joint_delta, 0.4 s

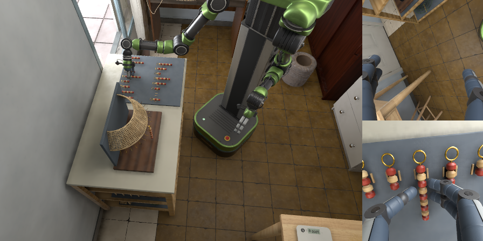R joints 44 25 75 40 -93 101, 523 -546 28, 0 0 -100, -76 -65 0, 18, tips 0 -18 145, 12 17 147, -12 17 146. L joints 8 -34 134 0 -108 0, 300 252 22, 52 7 -85, -84 -11 -53, 126, tips 0 75 145, 12 -74 147, -12 -74 146. Torso joints 595. Base. Camera 1078 499 1340, -36 -36 -86, -71 71 0

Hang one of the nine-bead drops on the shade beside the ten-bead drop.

R499501493500506496496t500503500i500496500m500497500 L499501500500499501500 B500500500
